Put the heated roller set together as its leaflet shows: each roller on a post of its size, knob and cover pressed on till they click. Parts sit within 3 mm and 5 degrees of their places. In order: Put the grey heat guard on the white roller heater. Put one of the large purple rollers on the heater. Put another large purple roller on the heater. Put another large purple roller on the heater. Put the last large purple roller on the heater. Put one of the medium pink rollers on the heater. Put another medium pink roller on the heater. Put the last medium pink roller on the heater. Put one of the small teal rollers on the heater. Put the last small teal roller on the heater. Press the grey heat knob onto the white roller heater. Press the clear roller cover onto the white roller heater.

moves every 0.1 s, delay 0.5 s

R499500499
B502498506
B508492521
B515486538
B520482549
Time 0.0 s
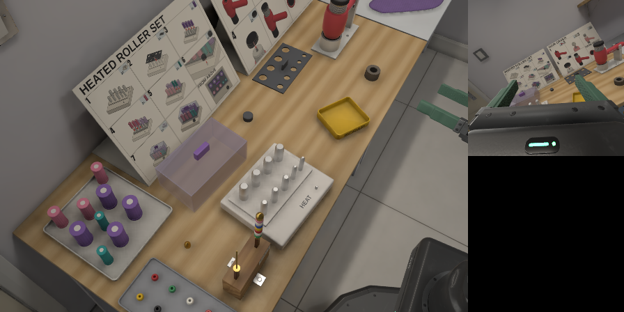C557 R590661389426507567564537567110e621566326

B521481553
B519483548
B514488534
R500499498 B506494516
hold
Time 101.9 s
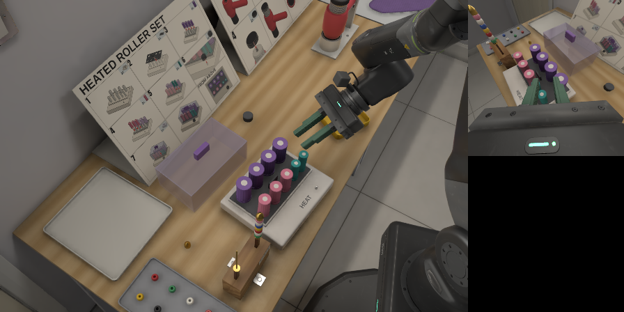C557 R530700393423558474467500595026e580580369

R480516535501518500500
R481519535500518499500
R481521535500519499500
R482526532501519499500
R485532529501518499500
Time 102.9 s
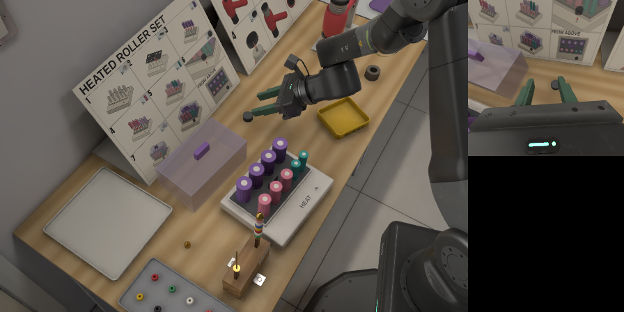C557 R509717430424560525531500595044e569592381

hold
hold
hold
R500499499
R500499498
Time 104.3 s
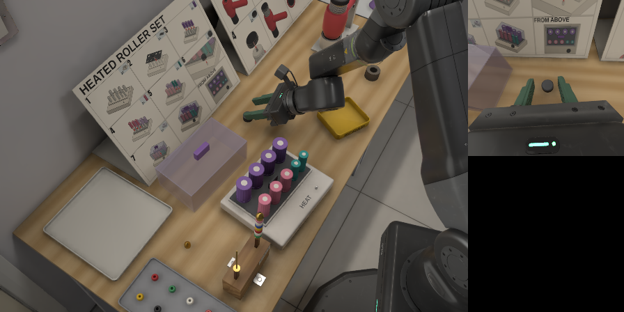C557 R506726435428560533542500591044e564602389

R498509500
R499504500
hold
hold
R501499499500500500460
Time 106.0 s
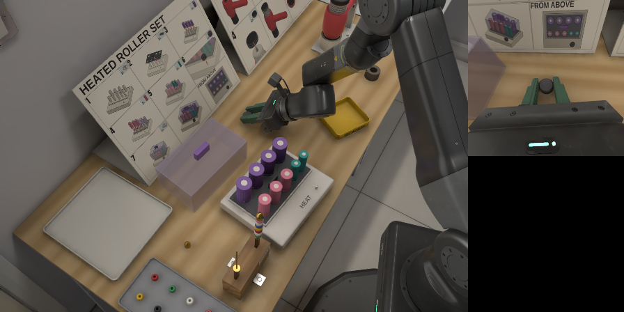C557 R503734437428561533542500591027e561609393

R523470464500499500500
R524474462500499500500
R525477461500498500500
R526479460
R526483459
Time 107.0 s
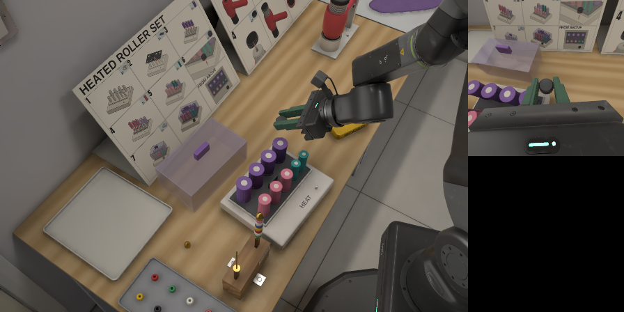C557 R523704406427561532540500592027e577578365

R517534473
R511540483
R505534491
R502523496500499500500
R501511497
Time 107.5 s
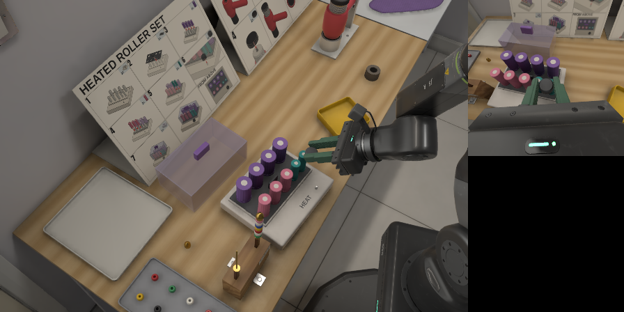C557 R538705383426560530537499593027e587574360

hold
R500500499
hold
hold
hold
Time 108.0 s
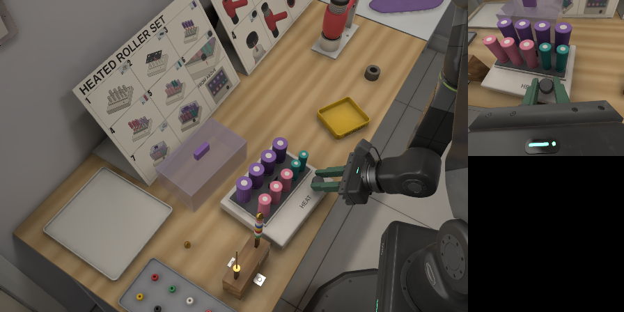C557 R542721376426560529536500593027e591597391

hold
R499500500
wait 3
R500504499
R500508500
R500510500
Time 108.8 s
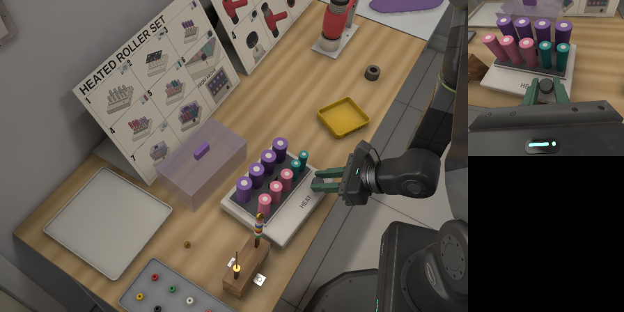C557 R542722376426560529536500593027e591598392

R500510499
R500509499
R498508499
R499504499
hold
hold
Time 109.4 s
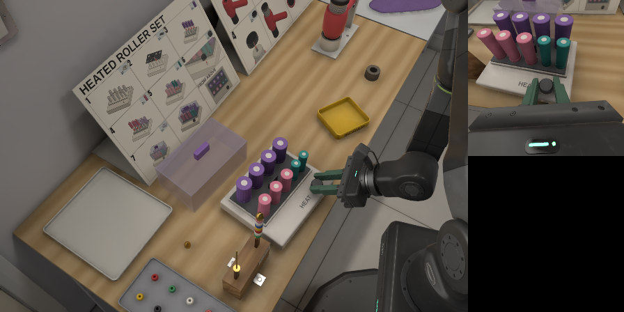C557 R542725377426560529536500593027e591602396

R499501499
R499499499
hold
R499498499500500500500
hold
hold
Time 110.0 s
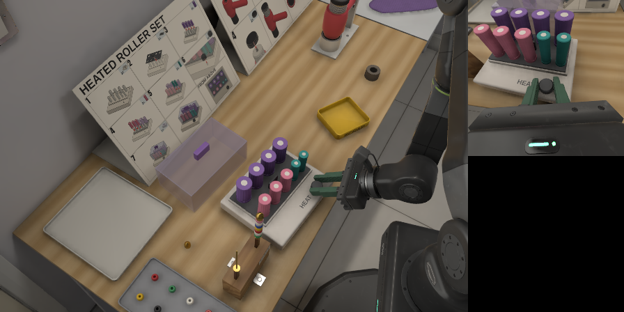C557 R542726377425560529536500593027e591606399

R499498499500500500515
R499498499500500500513
hold
hold
R500495499
R500487499
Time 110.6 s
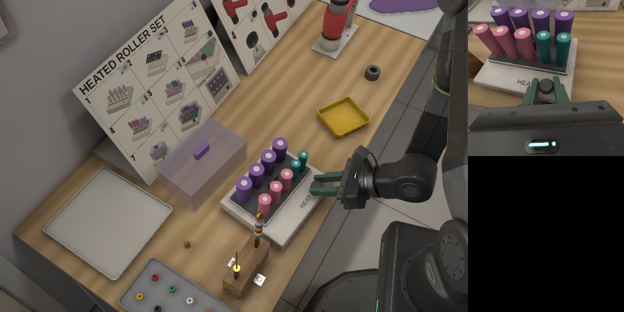C557 R542726377426561529536500593027e591605398

R498474500500499500500
R493460501500497500500
R484455502501492500500
R473458505501485500500
R463467508500480500497
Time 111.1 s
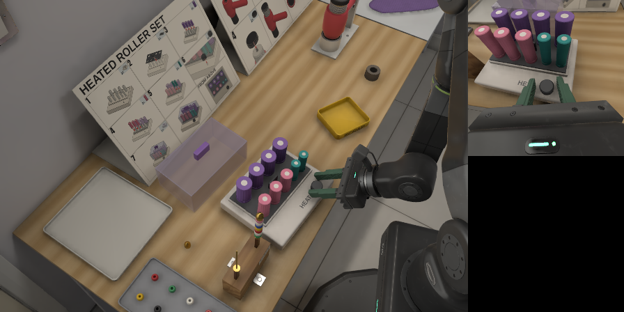C557 R542725377426561529536500593040e591603397

R456476511499478500500
R453485512499477500500
R451491512500476500500
R451496511500476501495
R452501511500476501500
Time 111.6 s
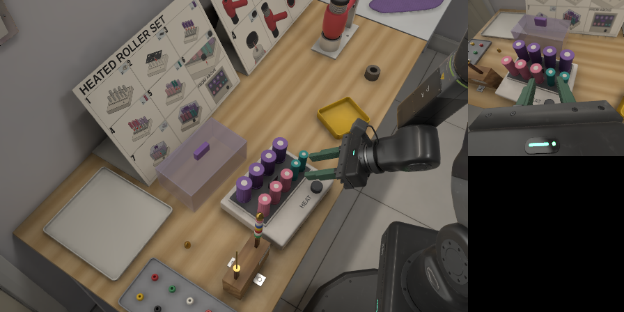C557 R533703379422560516520499598040e583573358

R453504511500475500500
R453507512500475500500
R455509512500475501500
R457512511500475501500
R465512509500478501500
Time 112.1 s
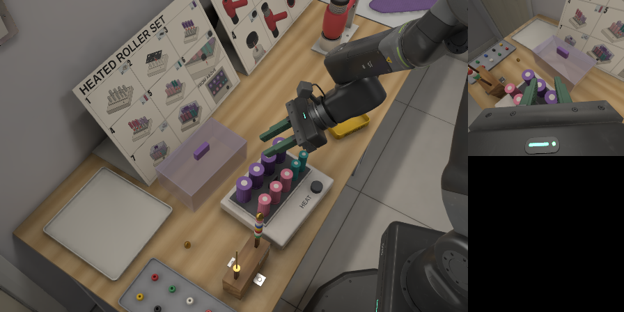C557 R509697385422560483479500598032e571576358

R477510505500484501500
R489506502500491501500
hold
hold
hold
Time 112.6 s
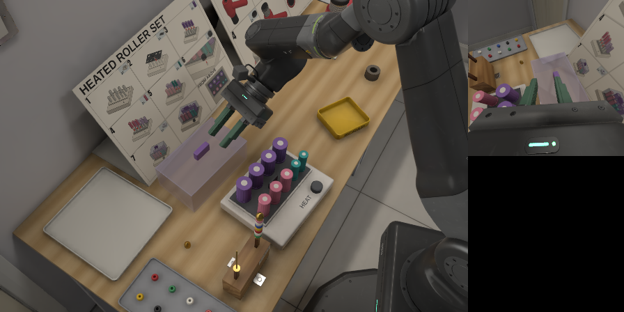C557 R483702392439560448435501576032e550594371

hold
hold
hold
hold
hold
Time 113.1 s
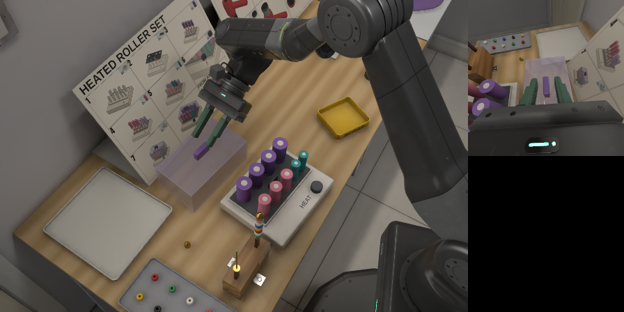C557 R477705394448559438423500564032e542602375

R500502497
R498507495
R496513493
R496516492
R497514494
R499510497
R500505498
hold
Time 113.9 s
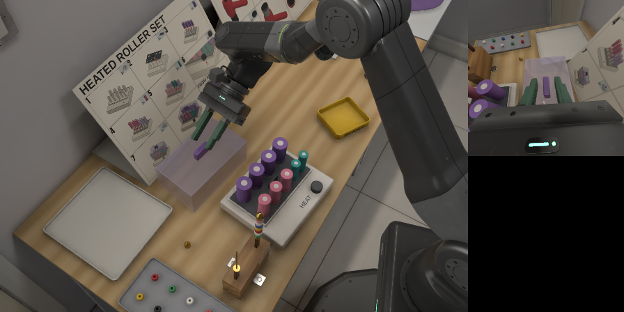C557 R476708393448559438424500565032e542603375

hold
R501499499501499500468
hold
R500499499500500500500
hold
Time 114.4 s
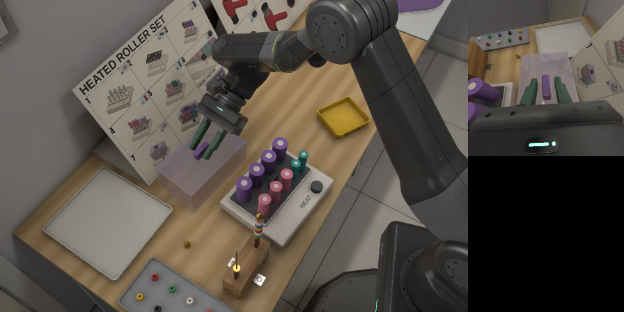C557 R474714391448559438424500564032e539606376

R501499499
hold
R501497499
R501489499
R501479499
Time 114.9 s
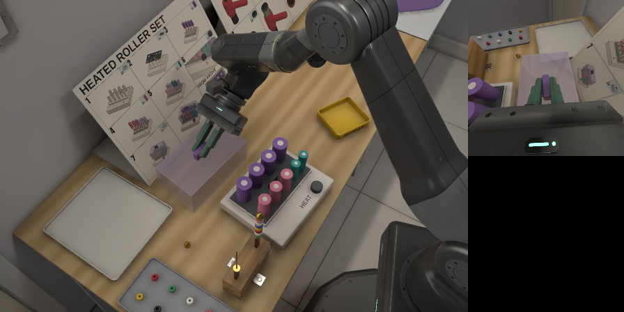C557 R474714391449560438423500564013e539606376

R504464498
R509452496
R517449493
R525453490
R533460487
R539468485500499500500
R545477483
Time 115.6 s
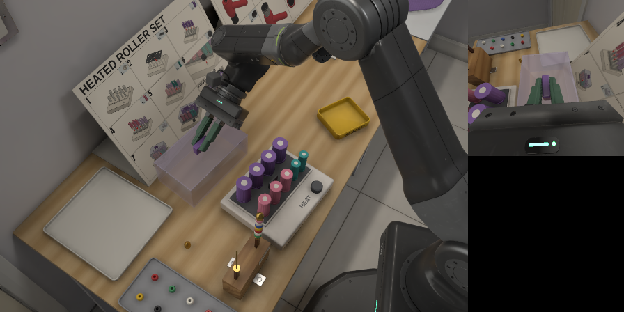C557 R476702390449560438423500564013e544597371

R549486482
R550496482499498500500
R546506483
R532513487500499500500
R518514492
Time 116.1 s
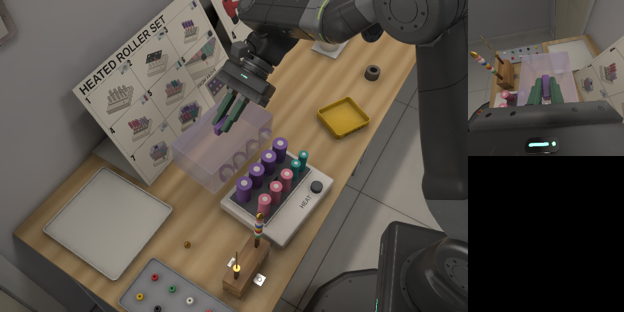C557 R493680384449560439423500564013e561580359

R507509497
R502503499
hold
hold
R499505498
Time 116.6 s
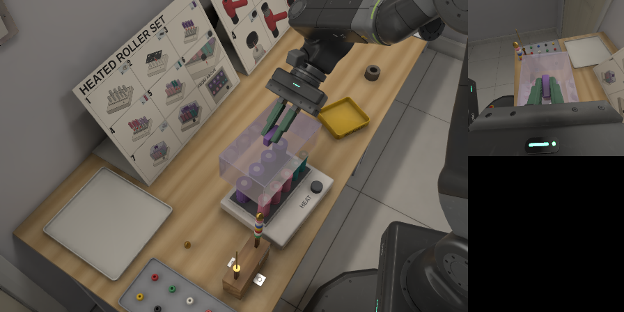C557 R514681376449559438422500563013e569576356

R499513498
R499522498
R500528499
R501530499
R501528499
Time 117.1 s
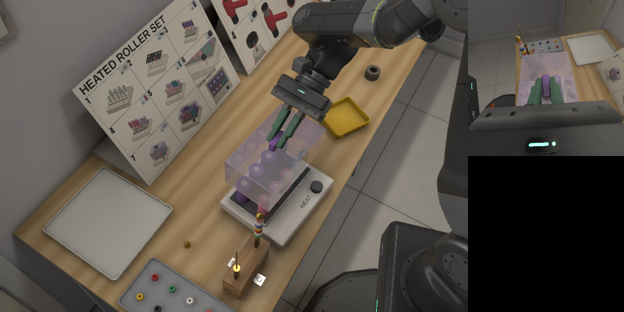C557 R516684376450560437422500563013e569576357

R501521499
R501514498
R501510498
R500509499
R500508499
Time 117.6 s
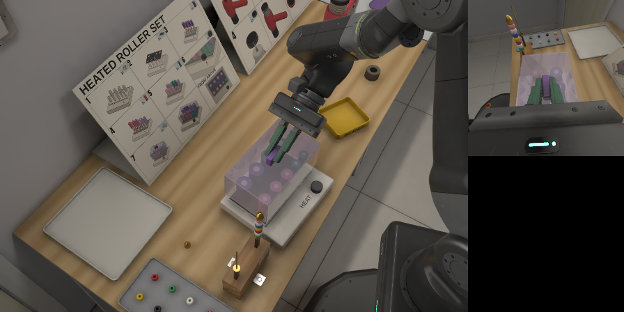C557 R515700376450559437422500563013e562584367

R500507499
R499507498
hold
hold
R499502498
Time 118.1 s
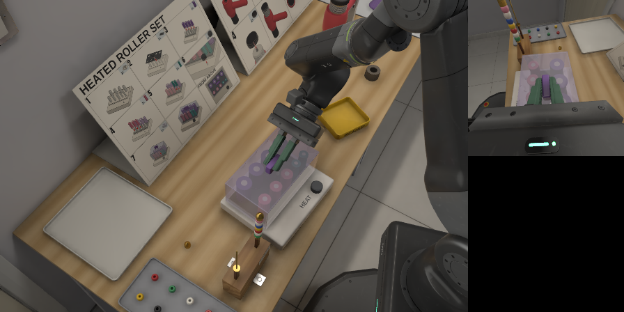C557 R516705376450560437422500562014e560587370

R499498498
R499497498
hold
hold
R499497498500500500514
hold
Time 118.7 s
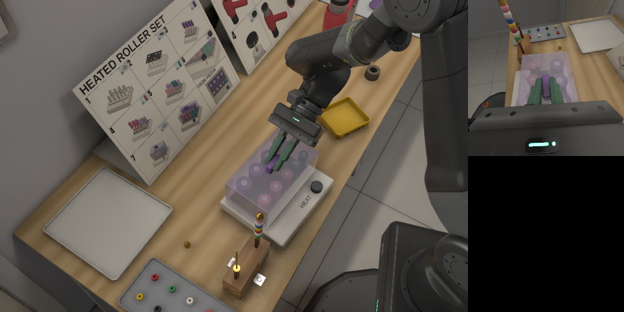C557 R516705376450560437422500563013e560587371

hold
hold
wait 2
R501495499
R501487499
R506475495500500500505
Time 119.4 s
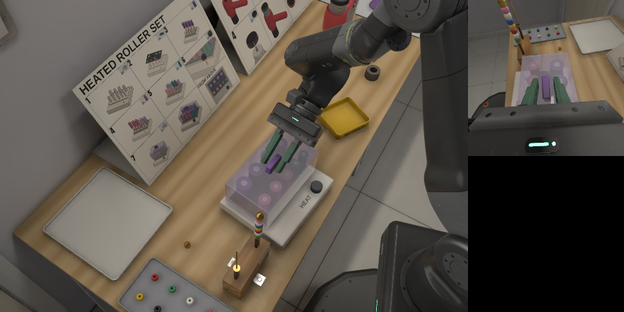C557 R515705375450560437422500562027e560587370

R513464489
R521460482500500500538
R527463476
R531469473500500500540
R533474471500500500536
R529482473
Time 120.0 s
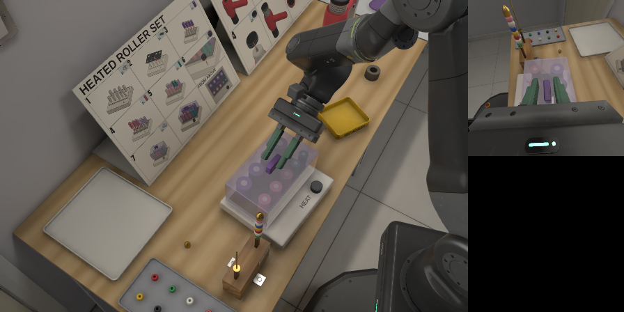C557 R516699375450560437422500563027e563583366

R521493481
R512499489
hold
R501500499
R500500499
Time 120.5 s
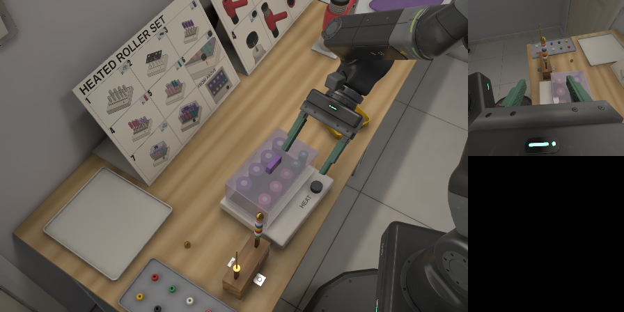C557 R533679361449560438422500563080e581568342

hold
hold
hold
R500500500
hold
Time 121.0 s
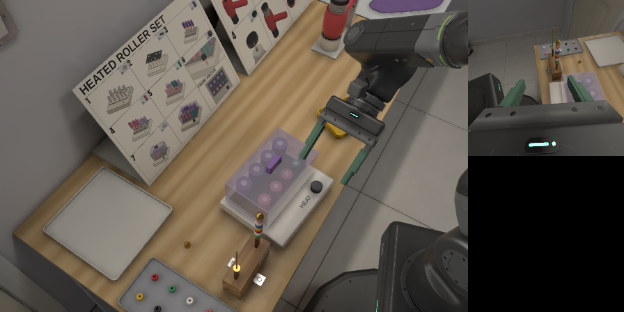C557 R537678357450560438422500563080e583567341

hold
R500500499
hold
hold
hold
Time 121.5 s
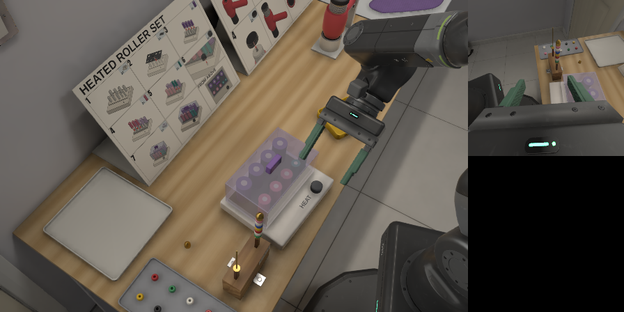C557 R537678357450560437422500563080e583567341

R500500499
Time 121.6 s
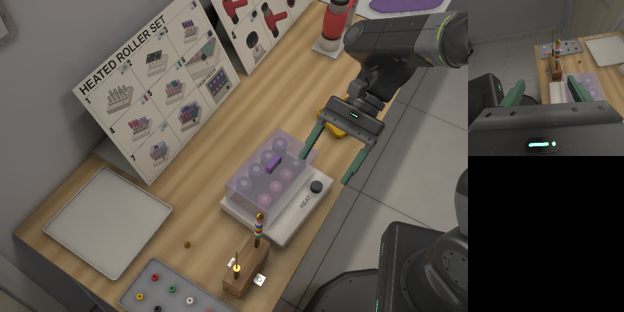C557 R537678357450560437422500563080e583567341

done
